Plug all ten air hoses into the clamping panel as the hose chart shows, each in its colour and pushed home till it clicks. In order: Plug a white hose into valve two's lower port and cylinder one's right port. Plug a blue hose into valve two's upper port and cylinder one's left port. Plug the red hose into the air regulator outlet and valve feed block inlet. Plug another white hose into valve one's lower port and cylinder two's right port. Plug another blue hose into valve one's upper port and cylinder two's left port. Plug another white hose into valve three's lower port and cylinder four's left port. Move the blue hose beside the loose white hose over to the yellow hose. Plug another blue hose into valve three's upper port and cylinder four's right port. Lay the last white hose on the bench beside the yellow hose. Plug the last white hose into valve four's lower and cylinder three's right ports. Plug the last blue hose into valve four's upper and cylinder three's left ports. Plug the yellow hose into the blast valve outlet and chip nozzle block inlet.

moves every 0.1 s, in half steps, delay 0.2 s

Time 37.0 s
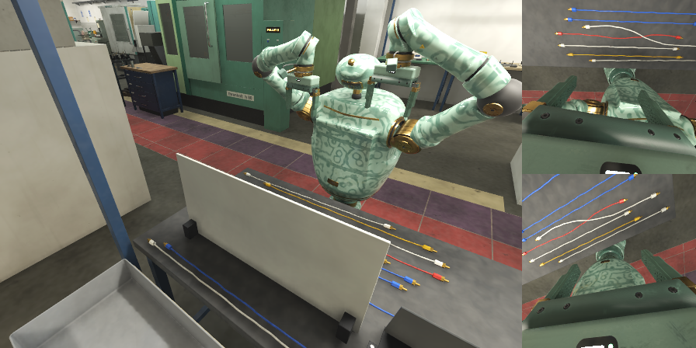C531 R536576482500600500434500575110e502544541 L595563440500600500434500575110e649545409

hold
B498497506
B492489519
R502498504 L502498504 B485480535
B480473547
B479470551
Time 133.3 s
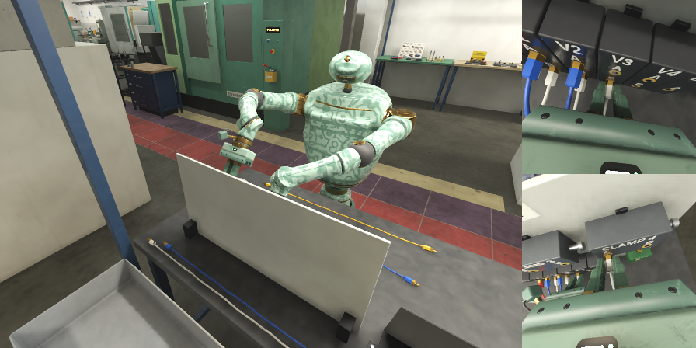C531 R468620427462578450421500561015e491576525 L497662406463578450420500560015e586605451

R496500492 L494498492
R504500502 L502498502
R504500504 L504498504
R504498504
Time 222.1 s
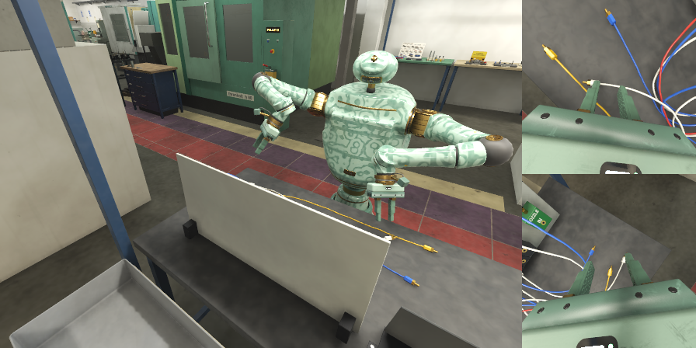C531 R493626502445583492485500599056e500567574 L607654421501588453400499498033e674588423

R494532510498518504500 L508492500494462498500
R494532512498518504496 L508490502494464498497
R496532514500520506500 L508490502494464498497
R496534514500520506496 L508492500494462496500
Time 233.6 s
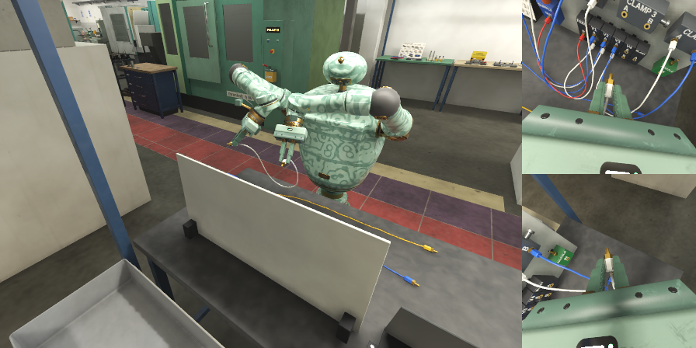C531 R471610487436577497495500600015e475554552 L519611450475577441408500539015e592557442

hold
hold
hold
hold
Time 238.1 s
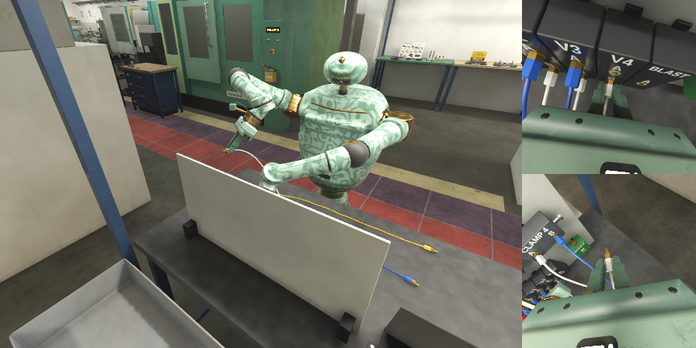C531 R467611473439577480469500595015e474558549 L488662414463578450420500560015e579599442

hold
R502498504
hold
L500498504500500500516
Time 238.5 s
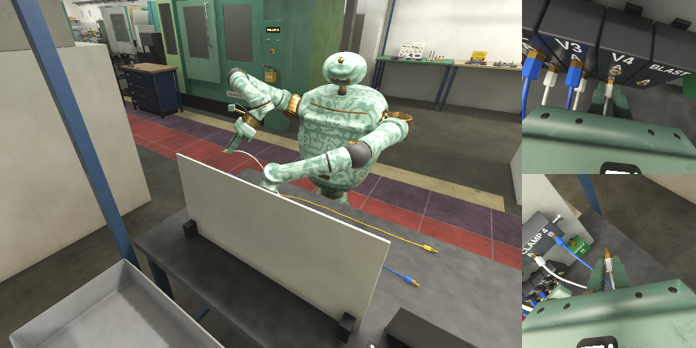C531 R467611473439577480469500595015e474558549 L488662414461577449420500560015e579599441

hold
hold
hold
hold
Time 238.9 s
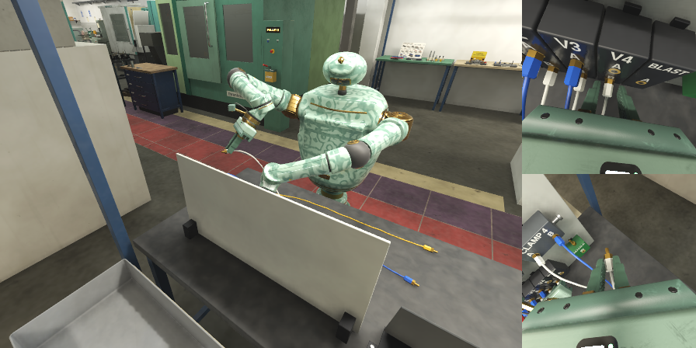C531 R467611473439577480469500595015e474558549 L488662414461577449420500560031e579599441

hold
hold
L510482512
L520464526
L536448540500496500500
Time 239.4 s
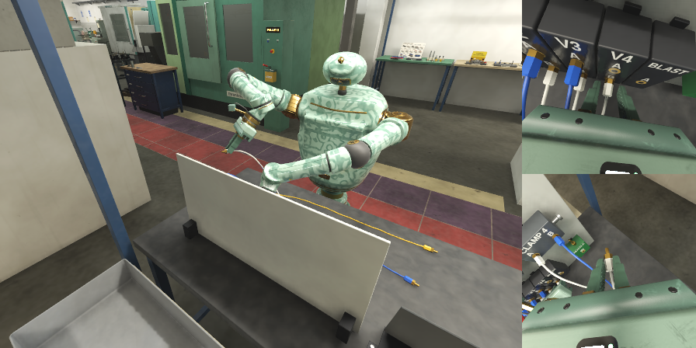C531 R467611473439577480469500595015e474558549 L489661415461577449420500560031e580598440

R504498500 L550444554500492500500
R518498490500496500500 L566444551500488500500
R536498476500490500500 L580446541500486500500e542442476
R556496459500484500500 L594452523502484500500
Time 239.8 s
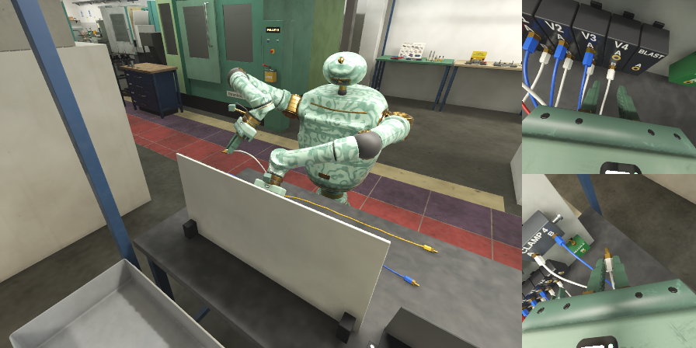C531 R468611472439577480468500595015e474558548 L499649425463576446418500557031e586585435

R570496449500480500500 L600460509502482498500
R578496445498478500500 L604466499502480498500
R579496443498476500500 L604468493500480498500
R577498437500474500500 L606470487500480498500
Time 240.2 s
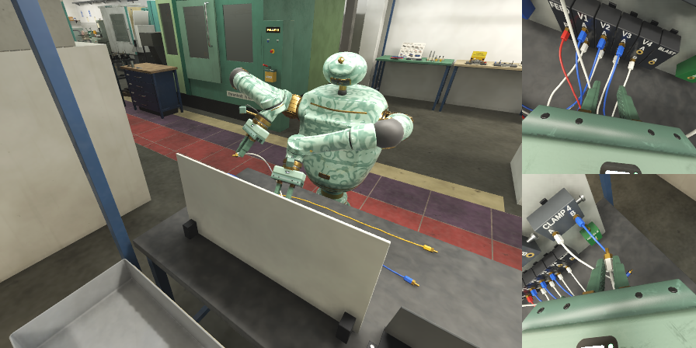C531 R482611461442576471455500589015e479556539 L520640428470576443411499546031e599574429

R571502431500472500500 L606472485502480498500
R557510421498470498500 L606474483502480498500
R537520416498468498500e512536452 L604474485500480498500
R507528414498468500500e500548460 L594476487500482500500e574486489
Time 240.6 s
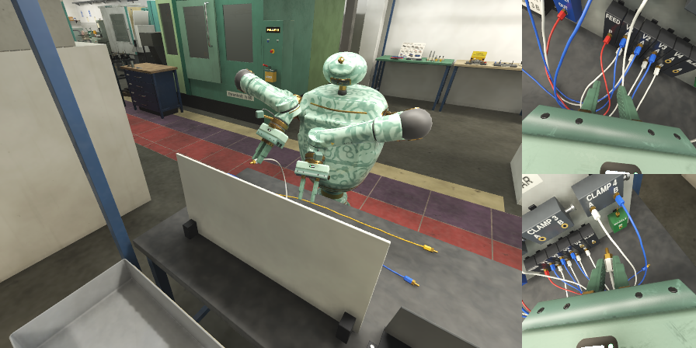C531 R496611448448577462440499580015e484556529 L539634425477576440406499535031e610567426

R481534418498470500500 L584480487500484500500e568492491
R469530426498476500500 L566486489500488498500e552490498
R467522438498482500500 L546488494500490498500
R472512454 L526492498
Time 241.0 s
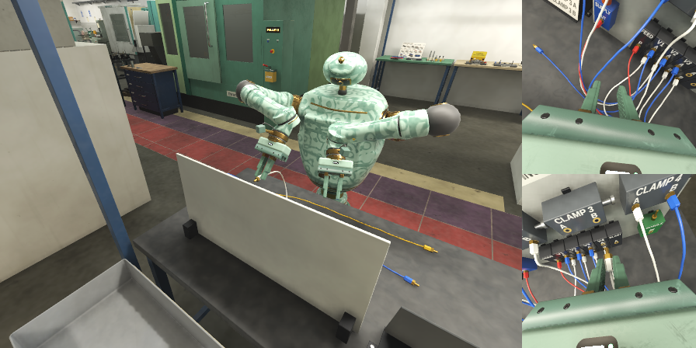C531 R495618428459577451423500564015e485568519 L560630421484576437403499524031e629563423

R476504470
R484498486 L502500500
R494498496
hold
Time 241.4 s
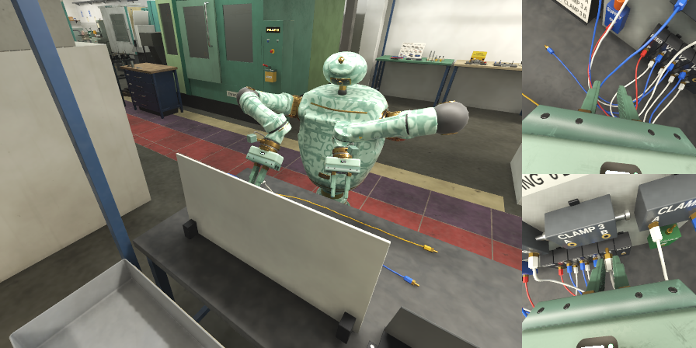C531 R490620421461577449420500561015e486572516 L563629421486576437402500521031e632562423

hold
hold
R492498496
R484498490
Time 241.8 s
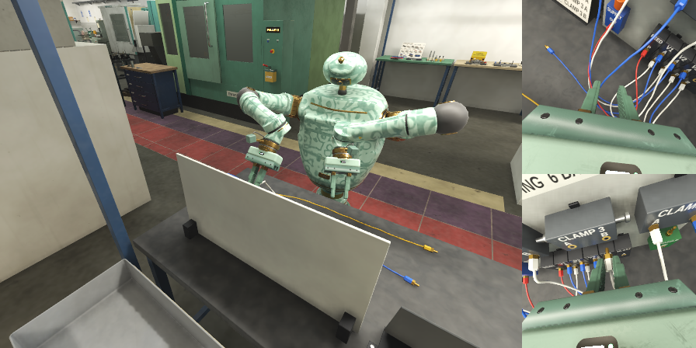C531 R490620420461576449421500561015e486572516 L563629421486576437402500521031e632562423

R486498488
R492498490
R494498492
R494498492
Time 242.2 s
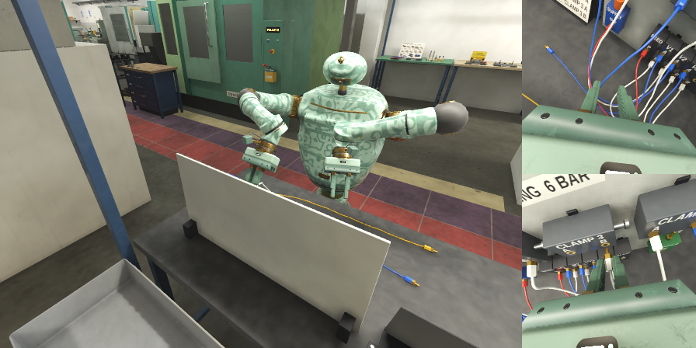C531 R487620418461577449421500561015e487572515 L563629421486576437402500521031e632562423

R492498490
R492498488
hold
R494500494
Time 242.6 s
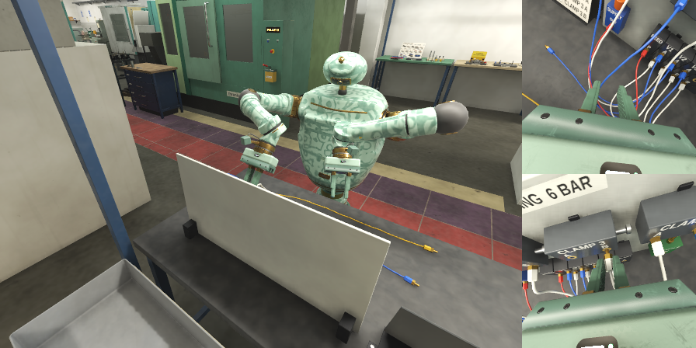C531 R486620416461577449421500561015e488573513 L563629421486576437402500521031e632562423

hold
hold
R492500490
R488500484
R484500480
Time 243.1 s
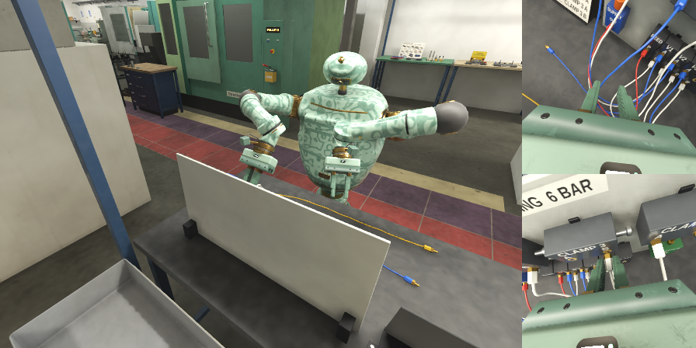C531 R486620416461577449421500561015e488574513 L563629421486576437402500521031e631562423

R482500476
hold
hold
R494500494
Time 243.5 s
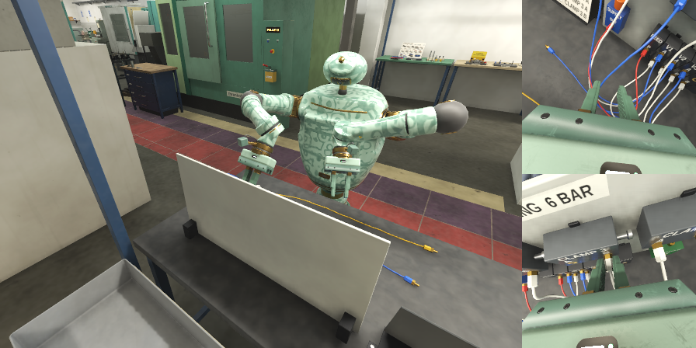C531 R485620415462578450421500561015e490574511 L563628421486576437402500521031e631562423

R500500504
R502498504
R502498504
hold
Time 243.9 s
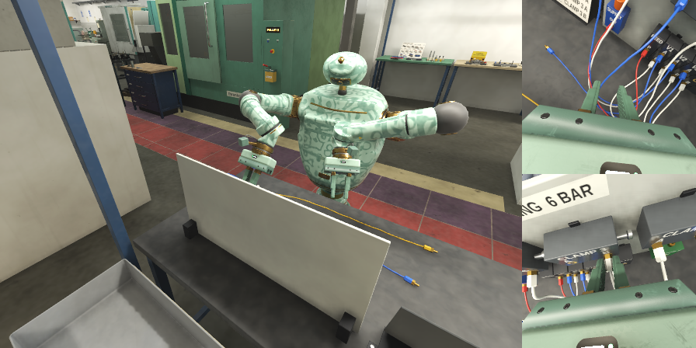C531 R485620415461577449421500561015e488574512 L563629420486576437402500521031e632562423

hold
R502498504500500500516
hold
R502498502
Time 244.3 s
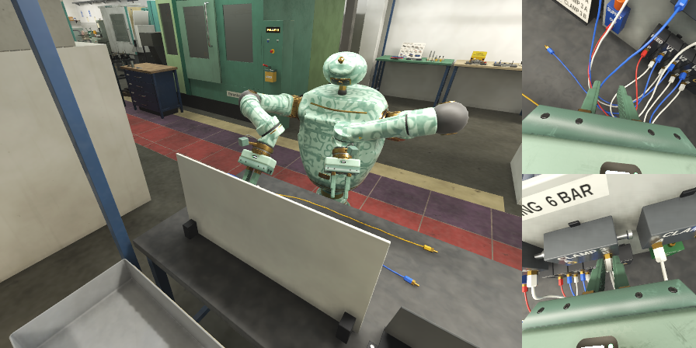C531 R485620415461577449420500561031e488574513 L563629420486576437402500521031e632562423

hold
hold
hold
hold
R510482514 L514502486500494500500
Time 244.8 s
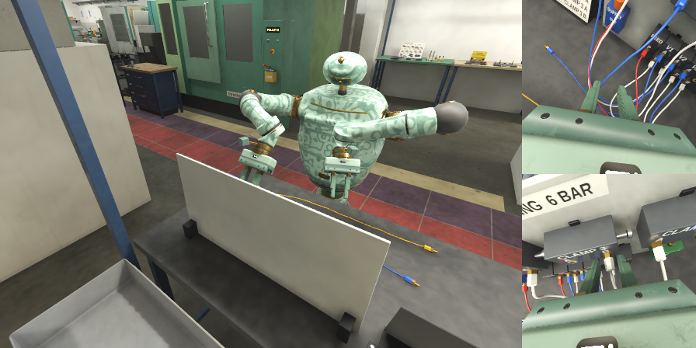C531 R485620415461577449420500561031e488574513 L563629421486576437402500521031e632562423

R520464532 L530506470500488500500
R533454556500504500500 L546510456500484500500
R541458578500510500500 L554512446500480500500
R533468594502518500500 L559512439500478500500
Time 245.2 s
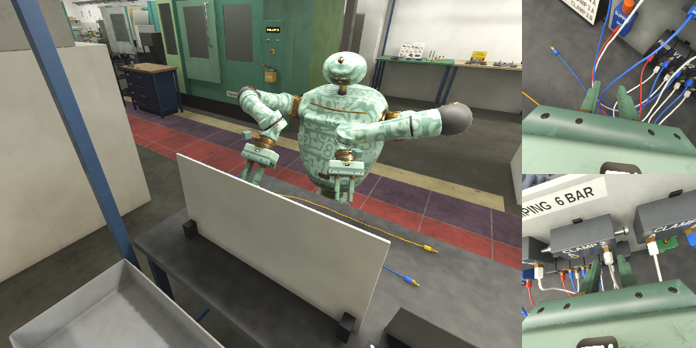C531 R489614422461576449421500561031e486568517 L569630414491577436401500513031e637564422

R519480604502524500500 L561514437500476500500
R503496608502532500500e484470546 L561514435500474500500
R489508608502538500500 L561514433498474500500
R477516604502540500500 L561514433498476500500
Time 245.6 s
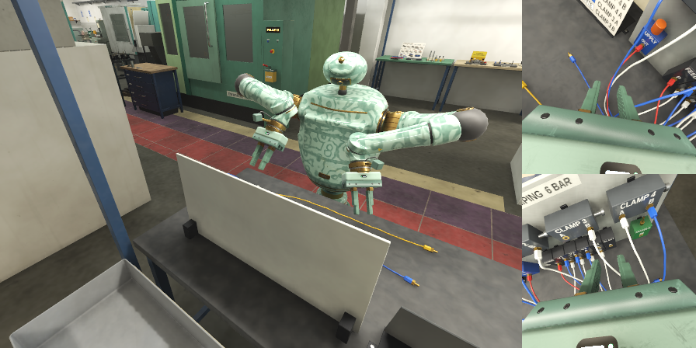C531 R494609443452576456433501574031e483559528 L582634400503577436400500496031e648568422

R471520600502540500500 L563514435500476500500
R469522598502540500500 L563514435500476500500
R469524598502540500500 L559514435498476500500
R469524590502538500500 L555512441498478498500
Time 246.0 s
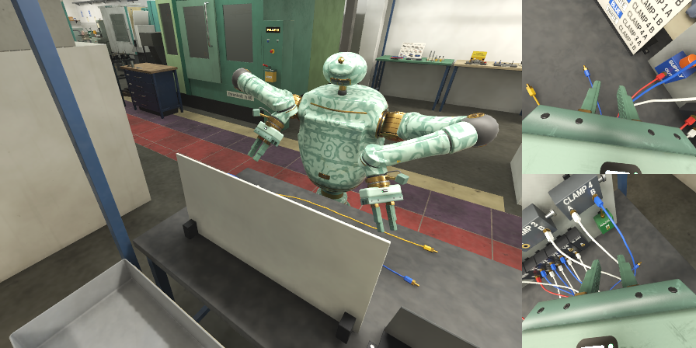C531 R489613465442576471457501590031e480556537 L595637385514577438403499477031e657572422

R471522582502536500500 L548510452500482498500
R479518566502528500500 L538508462500486500500
R484512548502520500500 L528506472498488500500
R492504526500512500500 L514502484
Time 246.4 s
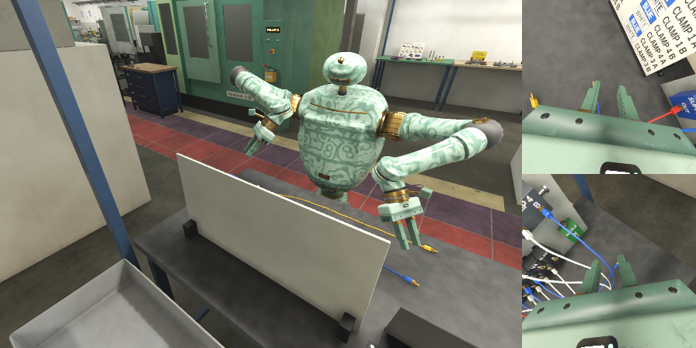C531 R483618482437576486480500598031e477556545 L605640374523577440407500464031e661575422

hold
R500500502 L500498502
hold
B499500500
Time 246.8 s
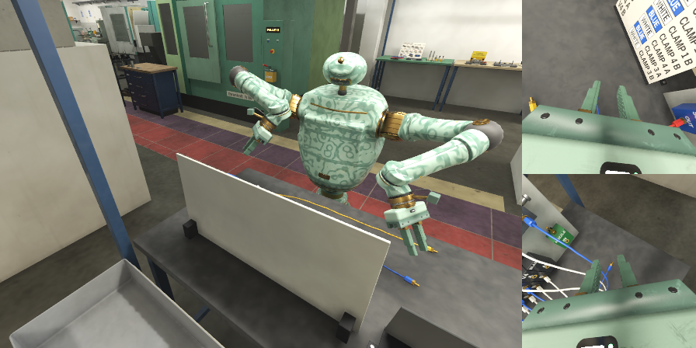C531 R482619485436576490485501599031e476556546 L607640372525576440408500461031e661575422

B491498500
B479496500
R504496508500500500500 B471495501
B472496501
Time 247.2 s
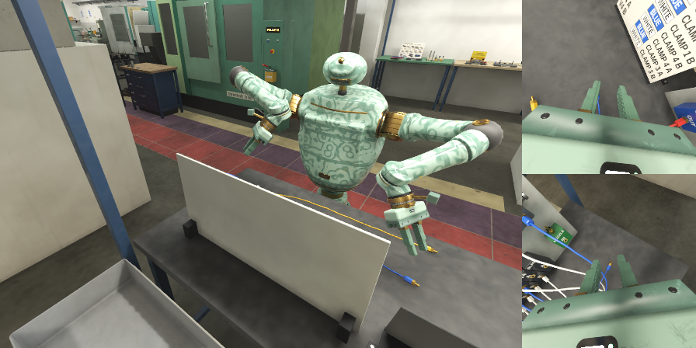C531 R484619488436577490485500599031e478556550 L609641375525576441408500461031e663576426

B484498500
L498504494502500500500
hold
L498500498
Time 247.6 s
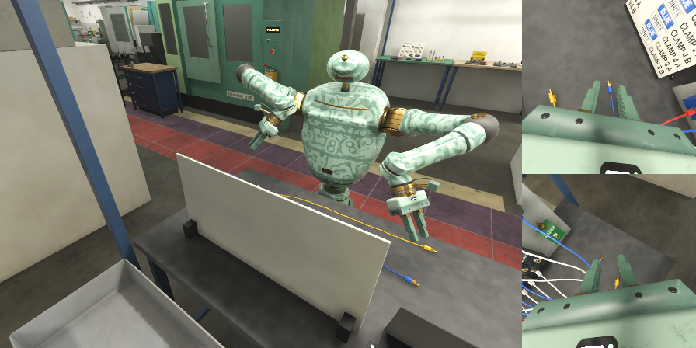C531 R488619496436576490484500599031e482556556 L613640383525576441408500461031e667575433

hold
hold
hold
R494522496500502500500 L500510494500498500500
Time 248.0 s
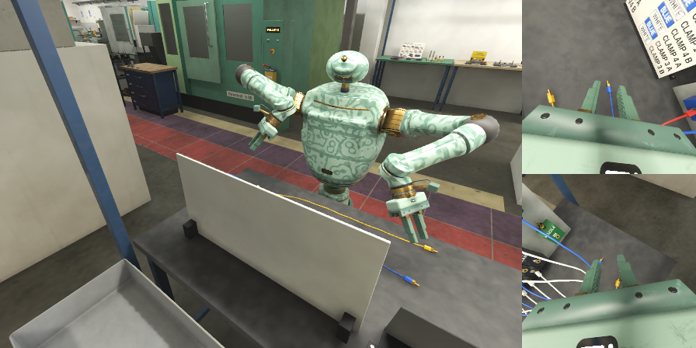C531 R488619496436576490485500599031e482555556 L613640383525577441408500461031e666575433

R490544498500504500500 L500520492
R484568494500506500500 L500530488500496500500
R480588490500508500500 L500538482500494500500
R478598488500508500500 L500548480500492500500
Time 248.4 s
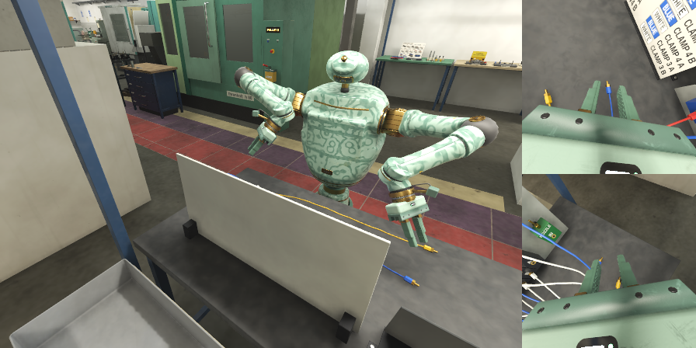C531 R486625495436577492487500599031e481558554 L613643381526577441408500460031e665577432

R476598484498508500503 L500554480500494500504
R474596476498508500500 L502552484500494500500
R474592466500508500504 L502546488500494500503
R474578458500506500500e502564464 L500540492
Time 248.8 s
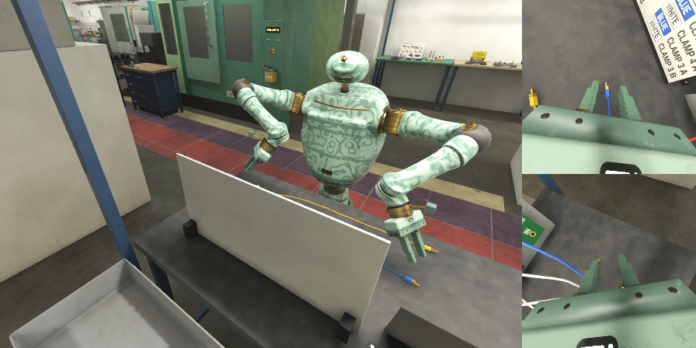C531 R480649491436576496494500600034e478573544 L613656376530577443411500454035e659583429

R476562454498504500500 L500536494500498500500
R482544462 L500526496
R488528472498500500500 L502518498498498500500
R494512484 L502508500
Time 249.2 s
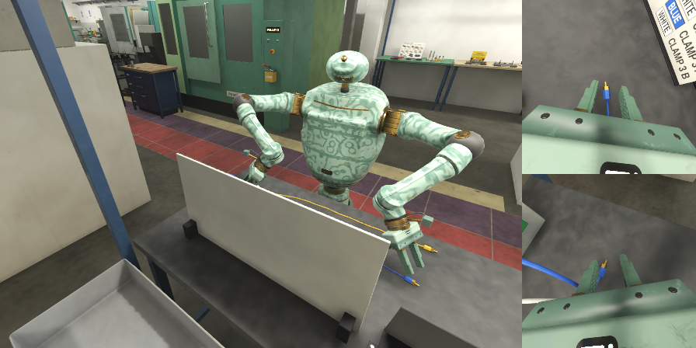C531 R475663483435576499498499600038e479583538 L613663374531577444412501452038e657586428

L500502502500500500500
hold
hold
R512520488500500498495 L496520502500500500493
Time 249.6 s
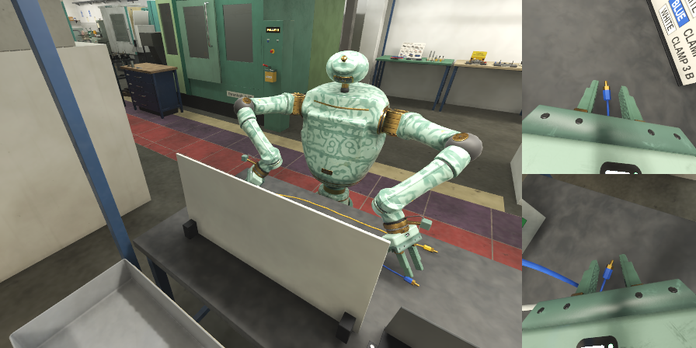C531 R474666480435576499498500600038e480587535 L613665374531577444412500452038e655588428

R520540478 L492538502
R514542482 L494540500
R506532494 L498532502
R502522502 L500520504
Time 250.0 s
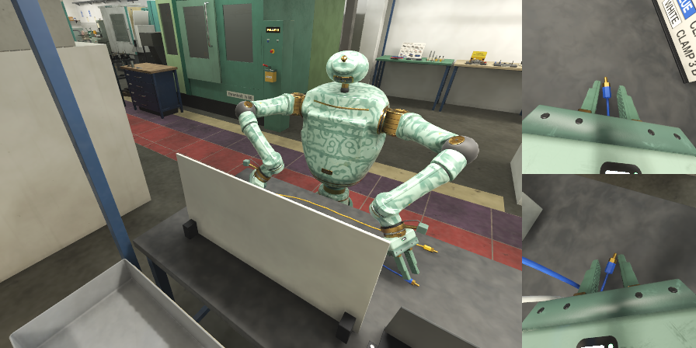C531 R476672477436577499498500600033e483592531 L611671374532577444413501451031e653591427

R500514502 L502512502
R500508502 L502506500
L500502500
hold
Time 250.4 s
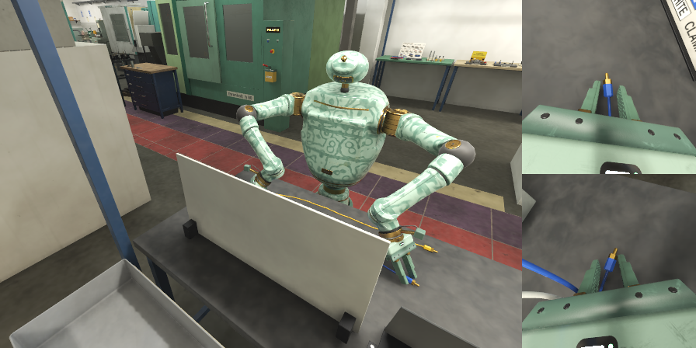C531 R477676477436577499498500600033e483594531 L612675375531577444413500452031e652593427

R500502502500500500486 L500500502500500500488
R500502500
hold
R500502498
R500502498500500500490 L500500498500500500491
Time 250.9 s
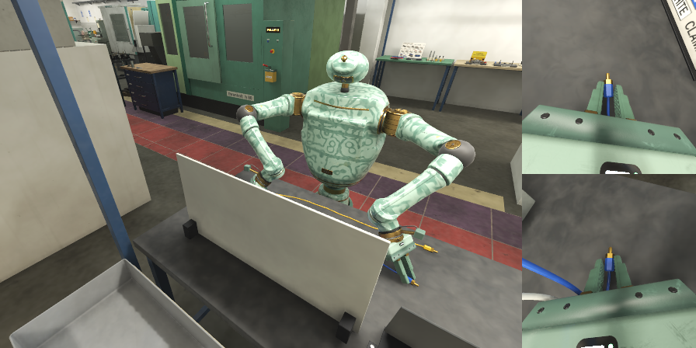C531 R477676477436577499498500600019e483594530 L611675375531576444413500451019e652593427

R500502500500500500490 L500500498500500500491
R500502500500500500493 L500500500500500500492
R500502500500500500493 L500500500500500500492
R500502500498500500493 L500500500500500500493
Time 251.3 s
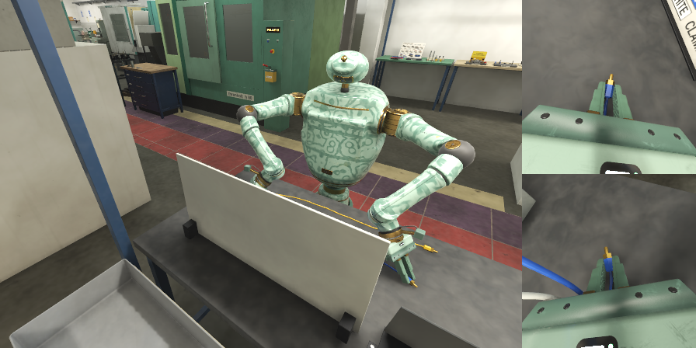C531 R477676477436576499498500600014e483594530 L611675375531577444413500451015e652593427

hold
hold
hold
hold
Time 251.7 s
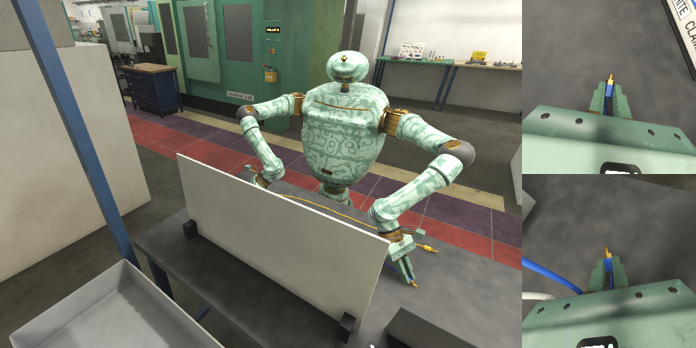C531 R477676477435576499499500600013e483594530 L611675375531576444413500451015e652593427

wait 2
R504484506 L502480506
R512466516 L504458516
R522446528 L516440536502496502500
R530440540502502500500 L528438554504490502500
R543450556 L543452570506482502500
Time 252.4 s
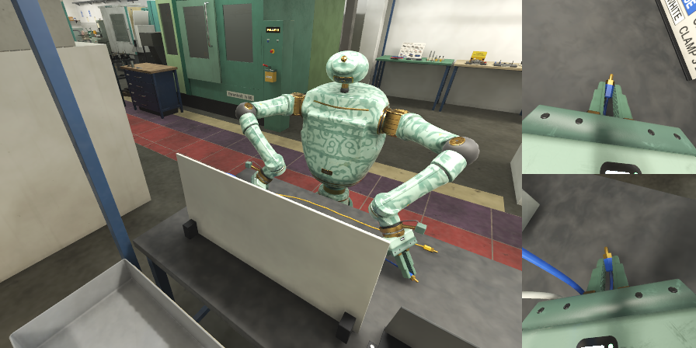C531 R479669480436577498498501600013e482589532 L613667378531577444413500451015e656588428

R551466568502504500500e494472516 L553472582508478504500
R555476574e496482512 L557482589508476504500
R559480575502504500500 L559482591508476504500
R559480577502506500500 L555476590506476504500
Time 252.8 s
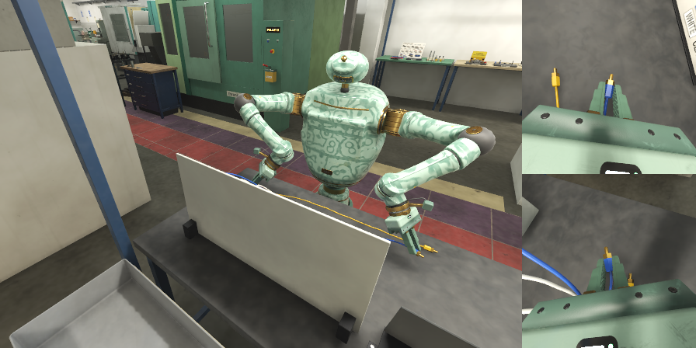C531 R490661493436577499500500600013e481581536 L624659395536580453420500439015e669583432

R559476573 L545466586506480504500
R557460557500500500500 L515446572504494502500
R554442538500496502500 L485424556502506500500
R542426510502492502500 L460414538500516498500
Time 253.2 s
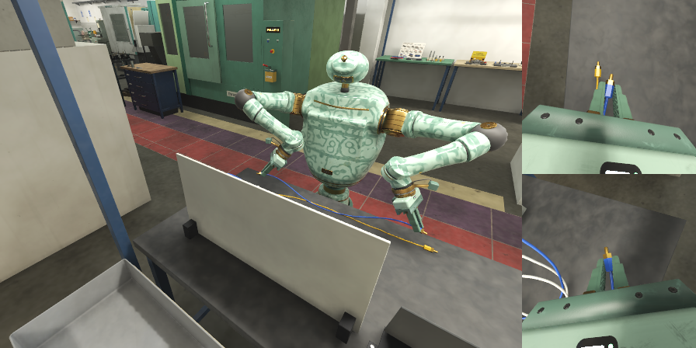C531 R503655508436577500501501600013e482576536 L632651412538583459428499431015e680582437

R532416486502488500500e518446506 L446414526500522496500
R526416468502484500500 L436418521498528496500
R522418460502480500500 L428422519496530496500
R522422450500478500500 L420430515496532498500
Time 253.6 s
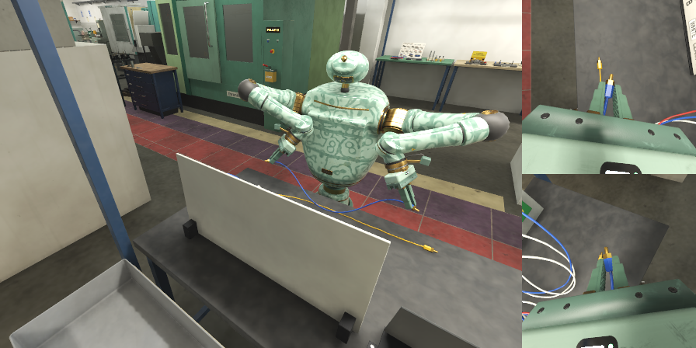C531 R510638505436577495492500600013e487565536 L621633419532582453418500443015e674571437

R519428442500476500500 L414438513494534498500
R515434434500472500500 L412444511494536498500
R513442430498470500500 L410450509494536498500
R513452436498472500500 L416456509494534500500
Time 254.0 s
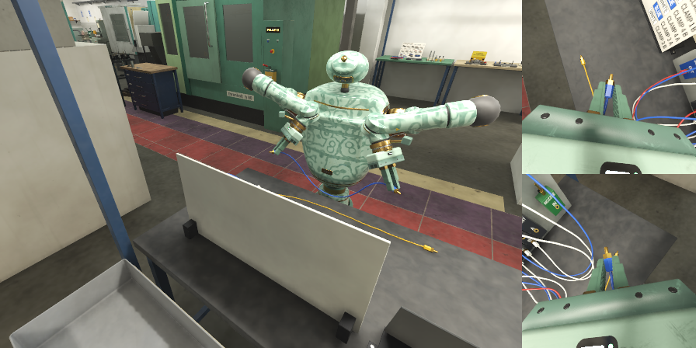C531 R514622493438577484474499597013e492554538 L604619423521579443406501466015e661560437

R512460446498476500500e508494498 L426462507496532500500
R508468458498482500500 L442472505496524500500
R506478470500488500500 L458480504496516500500
R504488484 L478488504498510500500
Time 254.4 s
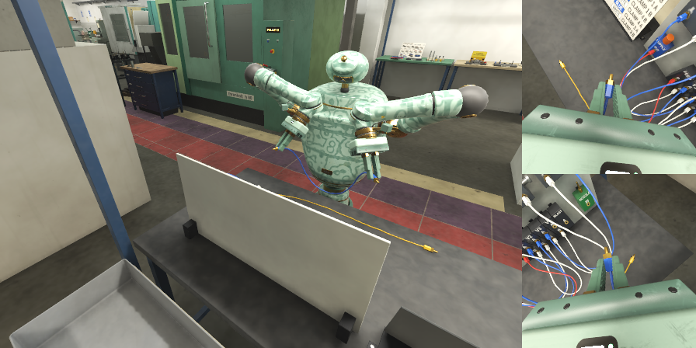C531 R516613480442577473457500590013e494552538 L588611425509577437401501487015e651554439

hold
L500498500500500502500
R500500502
L500500500
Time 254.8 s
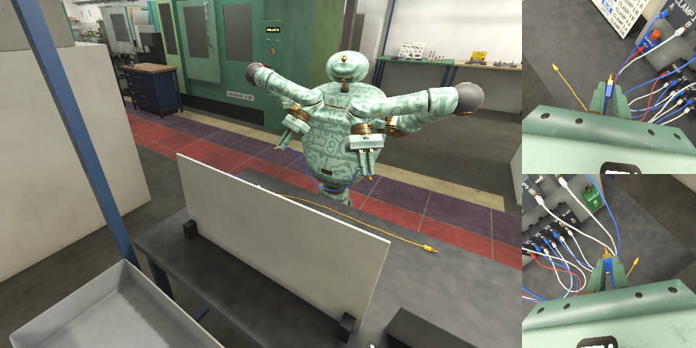C531 R517611478442577471455500589013e495551538 L585610425506577436400500492015e650554439

hold
hold
hold
hold
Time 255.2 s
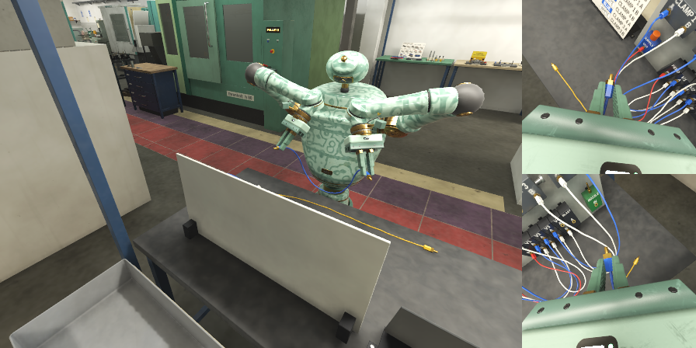C531 R517611478442577471455500589013e494551538 L585610425506577436400500491015e650554439

hold
hold
hold
hold
